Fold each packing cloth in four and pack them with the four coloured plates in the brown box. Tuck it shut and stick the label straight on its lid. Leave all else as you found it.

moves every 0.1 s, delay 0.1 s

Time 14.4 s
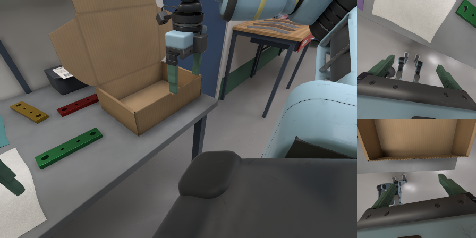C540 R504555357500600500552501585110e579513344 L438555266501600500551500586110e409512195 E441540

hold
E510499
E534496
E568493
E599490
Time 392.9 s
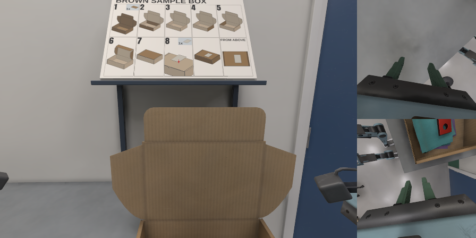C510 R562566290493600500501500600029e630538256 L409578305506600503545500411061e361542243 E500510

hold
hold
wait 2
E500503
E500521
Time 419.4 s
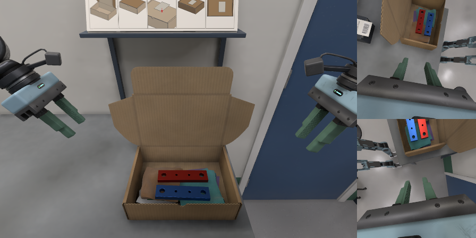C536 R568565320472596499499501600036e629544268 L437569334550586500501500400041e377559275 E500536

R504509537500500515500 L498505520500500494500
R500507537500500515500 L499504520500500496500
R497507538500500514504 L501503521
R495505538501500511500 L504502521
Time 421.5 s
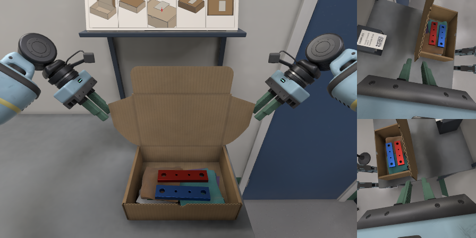C536 R555574357443582499499501600027e608551287 L448575356557582500501499400026e395559288 E500536

R486507500 L515507500
R493504500
hold
R500499500
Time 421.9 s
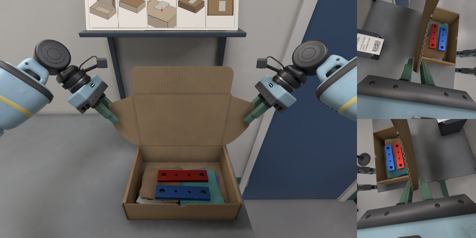C536 R549577357443582499499501600020e606553288 L454578356557582500501499400020e397561289 E500536

hold
R500499500500500500497 L500500500500500499497
hold
R500500500500500500497 L500500500500500500497
L500500500500500500497
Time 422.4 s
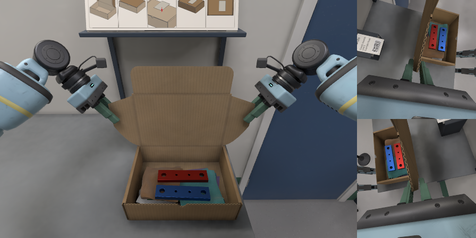C536 R549576357443582499499501600017e606553288 L454578356558582500501499400017e397561289 E500536

R500500500500500500497 L500500500500500500497
L500500500500500500497
R500500500500500500497 L500500500500500500497
hold
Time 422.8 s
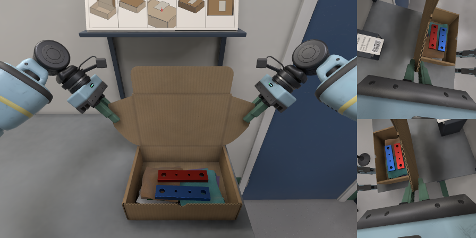C536 R549577357443582499499501600012e606553288 L454578356557582500501499400011e397561289 E500536

R500500500500500500497 L500500500500500500497
hold
L500500500500500500497
hold
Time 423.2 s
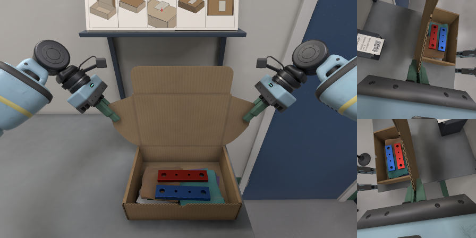C536 R549577357443582498498501600003e606553288 L454578356558582500501499400003e397561289 E500536

hold
L500500500500500500507
hold
hold
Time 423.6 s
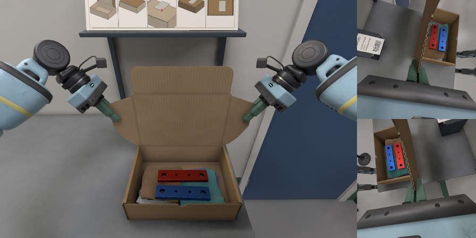C536 R549577357443582498498501600003e606553288 L454578356557582500502499400002e397561289 E500536

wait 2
R501500500500502500500 L500500499500499500500
R500500499500505500500 L500500497500496500500
R500500496500508500500 L501500495500493500500e489501493
R500500494500511500500 L501500494500490500500
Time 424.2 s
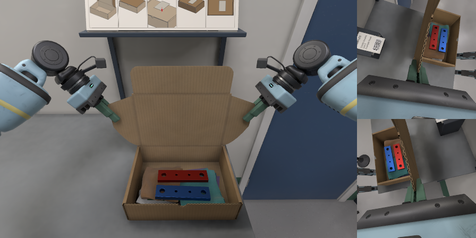C536 R549577357443582501503501600003e607553288 L454578356557582503506499400003e396562288 E500536

R499500494500513500500e517499488 L502500493500488500500
R499500493500514500500 L502500493500487500500
R498500493500514500500 L502500493500487500500
R498500494500513500500 L503500494499487500500
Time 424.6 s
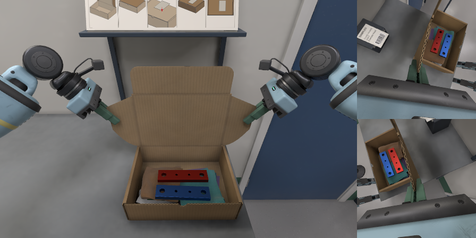C536 R549576354445582512522500597003e614553283 L454578353556582514525500403003e390564284 E500536

R498499494500513500500 L503500494499487500500
R497499494500513501500 L504500494500487500500
R497499493500514501500 L504500493500487500500
R496499494500514500500 L504500494499487500500
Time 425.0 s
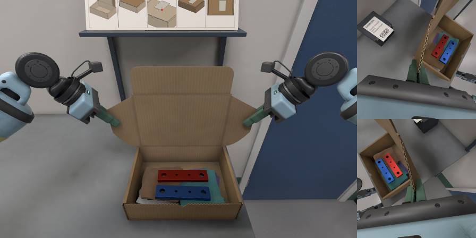C536 R548576351448582523541500591003e619554278 L455578350552582525544500410003e385565281 E500536

R496499494500513500500 L505500494499487500500
R495499494499513500500 L505500494500487501500
R495499494499513500500 L505500494500487501500
R495499494500513500500 L505500494499487500500
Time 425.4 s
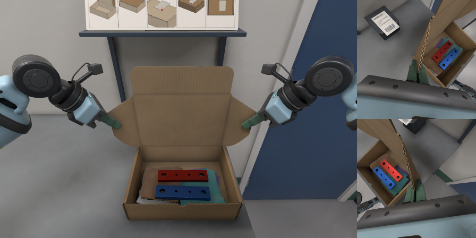C536 R547577349454582533559500581003e622553276 L457578348545582535561500421003e383566279 E500536

R495499494500513500500 L506500495499487500500
R494499495500513500500 L506500495500487500500
R494499495500512500500e499494501 L506500495500487500500e502496502
R494499495500512500500 L507500496500487500500
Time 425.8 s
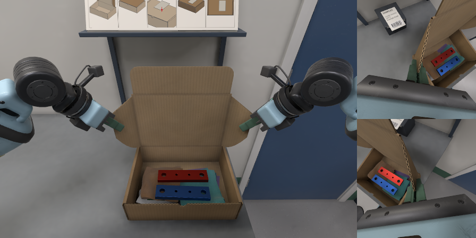C536 R545577347462582543575500567003e623553275 L459578346537582543576500435003e383566279 E500536

R493499496499512500500 L507500496500488500500
R493499496499512500500 L507500496500488500500
R493499496500513500500 L507500497500487500500
R493499496500513500500 L507500497500487500500
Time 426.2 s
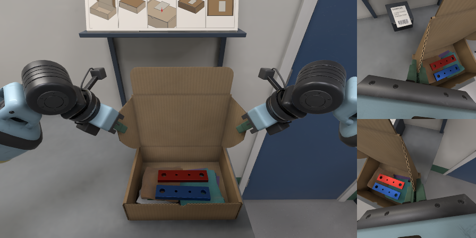C536 R543577345471582549586500550003e621551276 L461578344528582550588500452003e385565280 E500536

R492499497500512500500 L507500498500488500500
R492499497500512500500 L507500498500488500500
R492499498499512500500 L508500498500487500500
R492499498499512500500 L508500498500487500500
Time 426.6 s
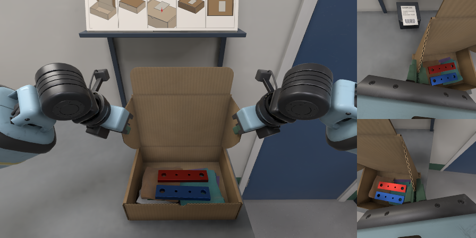C536 R540577344482582554595500532003e618551280 L464578343517582555595500470003e389565284 E500536

R492499498500512500500 L508500499500487500500
R492499499500512500500e486494511 L508500499500488500500
R492499499500512500500 L508500499500488500500
R492499500500513500500 L508500500500487500500e516495510
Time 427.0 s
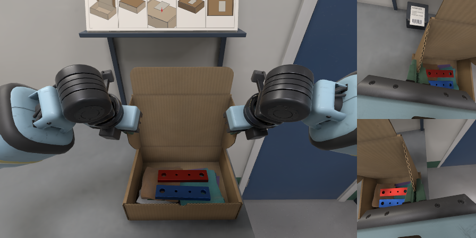C536 R538577344493582557599500512003e612550284 L466578343506582557600500490003e396565288 E500536

R492499500500512500500 L508500500499488500500e514489510
R492499500500511500500 L507500500499489500500e513486509
R494499500500508500500 L506500500500492500500e509487506
R496499500500504500500 L504500500500495500500e505490504
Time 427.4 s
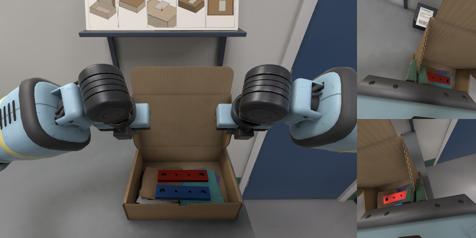C536 R535577343504582557600500493003e606548289 L469578342495582557600500509003e402561292 E500536

R497499500500501500500 L503500500e503494502
hold
hold
hold
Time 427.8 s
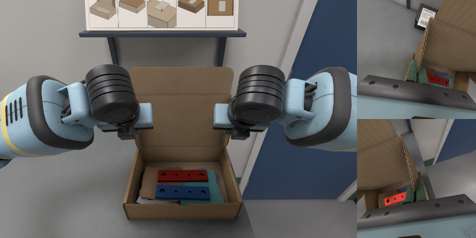C536 R534577343506582557600500490003e604548290 L469578342493582557599500512003e403558293 E500536

R498500499501499500500 L502500499501500500500
R498501497503500500500 L502502497503500500500e496495499
R498503493506500500500 L501503494506500500500e492492498
R499504491509500500500 L501505491509500500500e492498497
R499505489510499500500 L501506490510500500500
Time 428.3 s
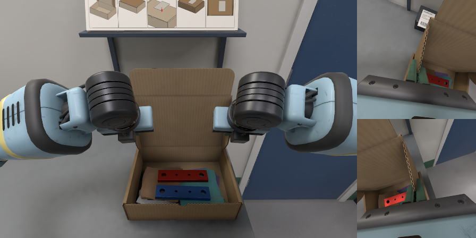C536 R534577341507578563599501489003e605550289 L470579340492578562599499514003e400557291 E500536

R499506489510499500500 L501507490510501501500
R499507490510499500500 L501508490511501501500
R499508490511499500500 L501508490511500500500
R498508490511499500500 L501509491510500500500
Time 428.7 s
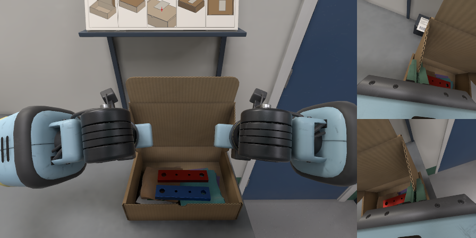C536 R535580337507566575599503488003e608554287 L470582336492566575599497513003e398561290 E500536

R498508490510499500500e502507498 L501509491510501501500
R498509491510499500500 L501510492510501501500
R498510491510498500500 L501511492510501501500
R498510491510498500500 L501511493511500501500
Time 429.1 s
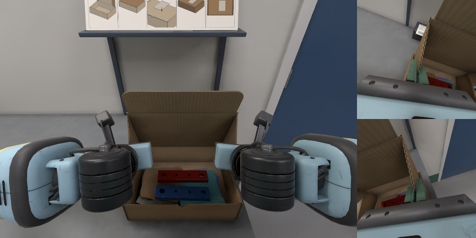C536 R535584334507554584599505489003e608557287 L470585333492554583599495513003e397564289 E500536

R499510492510499500500 L501512494510500501500
R498511492510499500500 L501512494510501501500
R498511493510498500500e499511498 L501512495510501501500
R498511493509498500500e499510498 L501512495510500500500
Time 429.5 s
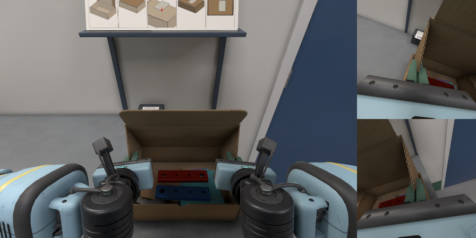C536 R535588331507539592599506489003e608563286 L470589329492539592599493512003e397569288 E500536

R498510494509499500500e498511499 L501512496509500501500
R498508496506499500500 L501509498506501501500
R498505497504498500500 L501507499504501501500
R498503498
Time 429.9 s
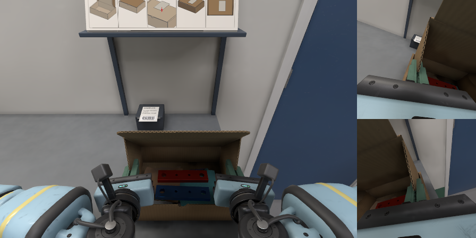C536 R535592329507525596599508491003e607567285 L470593327492526596599492511003e398574286 E500536

hold
hold
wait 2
R498501501 L501502503
R498501503 L501502505 B498500500
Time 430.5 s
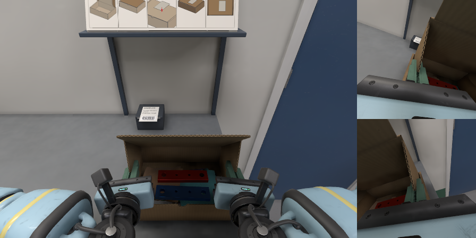C536 R535592328507523597599508491003e607568285 L470594327492524597599491511003e398574286 E500536

R498501505 L501502507 B495500500
R498501508 L500502510 B492500500
R498501510 L500502512 B490500500
R498501512 L501502514 B489500500
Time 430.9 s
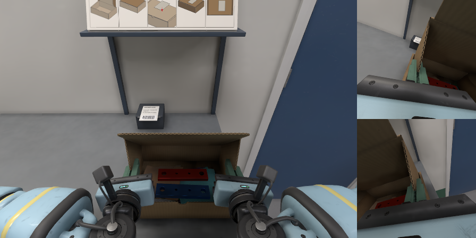C536 R535592330507524597599508491003e607568285 L470594329492524597599491511003e398574286 E500536

R498501513 L501502515 B488500500
R498501515e501494501 L501502517 B486500500
R498501516e500494502 L501502518 B485500500
R498501516e499496501 L500502518 B485500500
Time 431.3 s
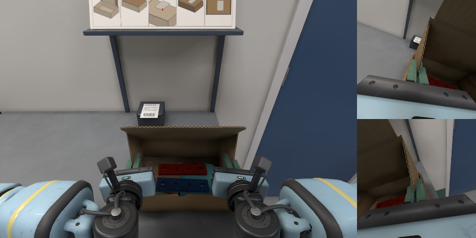C536 R535592336507524597599508491003e607567285 L470594335492524597599491511003e397573286 E500536

R498501516e499497501 L500502518 B485500500
R498501516e499496501 L500501518 B485500500
R498501515 L501502517 B485500500
R498501514 L501501516 B487500500
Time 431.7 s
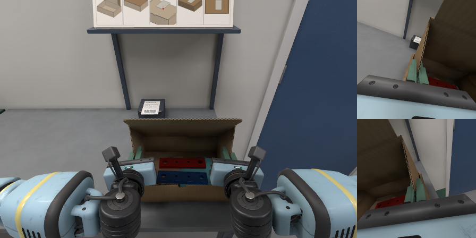C536 R535592343507524597599508491003e607565286 L470594341492524597599492510003e397572287 E500536

R498501513 L501501514 B488500500
R498501511 L501501513 B490500500
R498502509 L501502511 B492500500
R498501507 L501501508 B494500500
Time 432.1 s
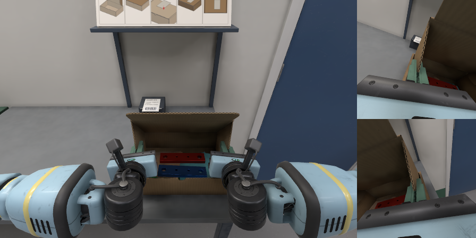C536 R535592348507524597599508491003e607565286 L470594347492524597599492511003e397572287 E500536

L501501506
R498501502
hold
hold
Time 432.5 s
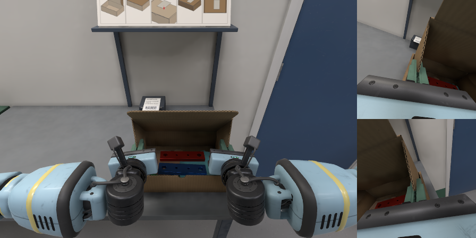C536 R535592349507524597599508491003e607565287 L470594348492524597599492511003e398571287 E500536

hold
L501502503500500501521
hold
hold
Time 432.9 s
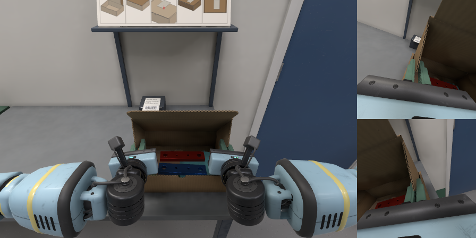C536 R535592349506524597599508491003e606565286 L470594348492524597599492511017e398572287 E500536

hold
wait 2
L500499494
L501498485500501500500
L503496474500501501500
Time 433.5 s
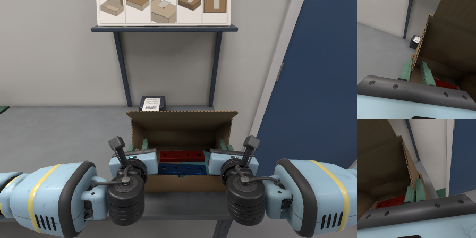C536 R534592349506524597599508491003e606565286 L470594348492524597599492511024e398572287 E500536

L502494467500501502500e500500500
L500494471499502502500e497496500
L496494481497503501497
L485495491493505501497
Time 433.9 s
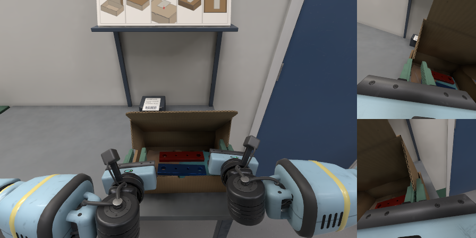C536 R534592349506524597599508492003e607565286 L471592336494525597600494508024e397572287 E500536

L474495498489508501500
L468496500486509501500
L469496501486508501497e459473470
L478493502486507499500e470474476
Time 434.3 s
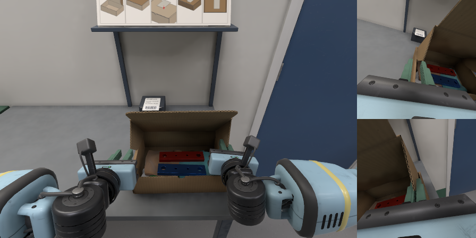C536 R534592349506524597599508492003e607565286 L461590333503539592600496498021e382565278 E500536

L487491504485506497497e482476484
L492490505485505497500
L493487506485504496497
L494485506485504496500
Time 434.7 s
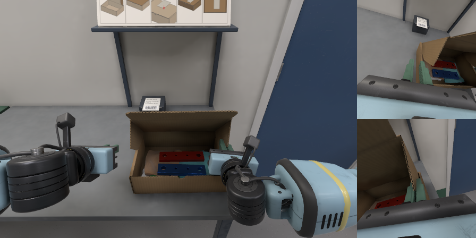C536 R534592349506524597599508492003e607565286 L454585335514559579599491490012e371553269 E500536

L495483506485504496497
L496482505485504495500
L497480505484504495497
L498479504485504496500
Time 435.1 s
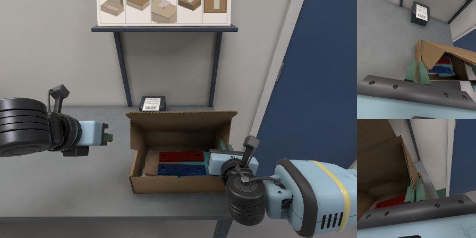C536 R534592349506524597599508492003e607565286 L452578337521573565598483487008e370548268 E500536

L500477504485504496500
L502473503485503496500e511483511
L504467503486502496500e512482512
L506463502486502496500e517480515
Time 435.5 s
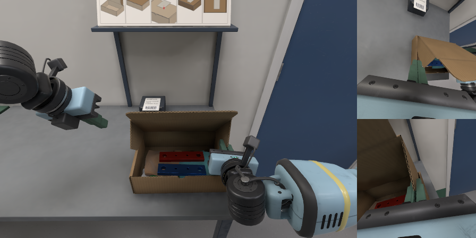C536 R534592349506524597599508492003e607565286 L452568339530584546596474487000e373541271 E500536

L509464502486502497500
L512471501488501497500
L513484501489501497500
L516493501492500498500
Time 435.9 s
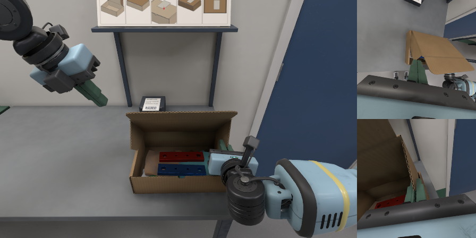C536 R534593350506524597599508492003e607565286 L455553340535589528594466490000e381534278 E500536

L520499502496500500500
L525501502498500500500
L529502503
L534503503499500500500
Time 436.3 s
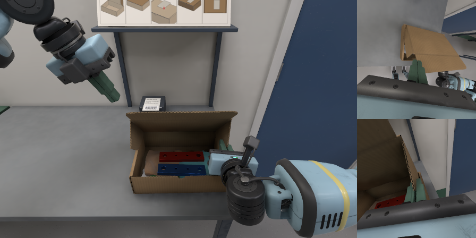C536 R534593350506524597599508492003e607565286 L464551340537591520593464493000e389532284 E500536

L538504503498500500500e528492515
L540504502498500500500
L539504501498500500500
L531504501
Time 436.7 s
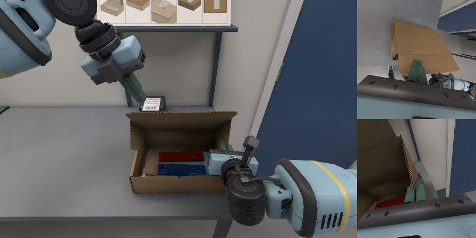C536 R534592349506524597599508492003e607565286 L480553341537591518593464494000e400529290 E500536

L520503501
L509502500
L503501500
hold
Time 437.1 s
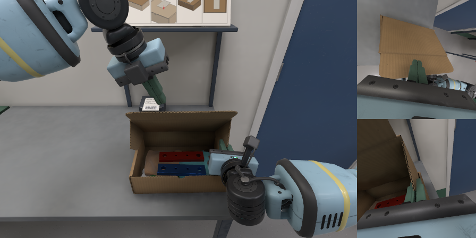C536 R534592349506524597599508492003e607565286 L490554341536592517593464494000e408529293 E500536

hold
L499501499
L500502496
L501503493499499499500
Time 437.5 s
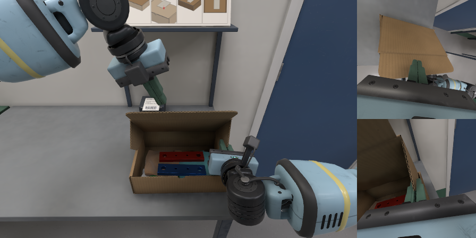C536 R534592349506524597599508492003e607565286 L490554341537592517593464494000e408529293 E500536

L501505490
L501506489500499500500
L501507489501498501500
L501508490501498502500
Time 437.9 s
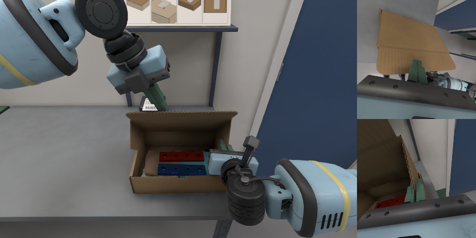C536 R534592349506524597599508492003e607565286 L491557336536591518593464496000e405531293 E500536

L500510490501499504500
L500511491502500505500
L500512492502499506500
L500514492501499506500e503495500
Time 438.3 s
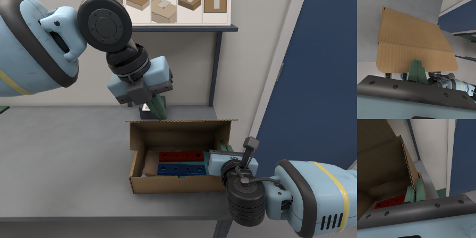C536 R534593349505524597599508493003e607565286 L491560333531593521595469496000e405530292 E500536

L501515493501499505500
R500498500500501500500 L500516495502499505500
L500517497502499506500
L500517499501499506500
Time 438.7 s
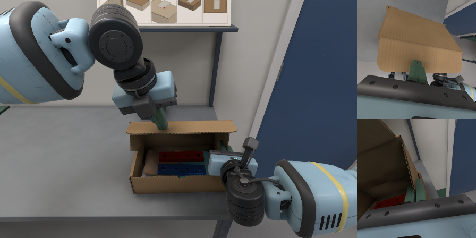C536 R534593349506524597599508492003e607565286 L491565330524594524597476497000e406529292 E500536

L500516501501499505500
L500513502501499503500
L500509502501499502500
hold
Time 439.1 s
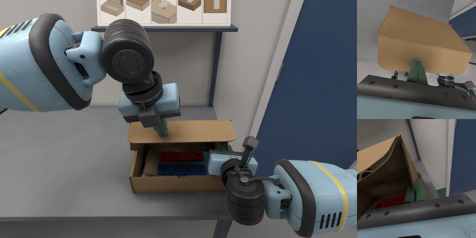C536 R534593350505525597599508492003e606565286 L491570330517595526598482498000e408530293 E500536

hold
hold
L500505502500500501500
L500508502501499502500
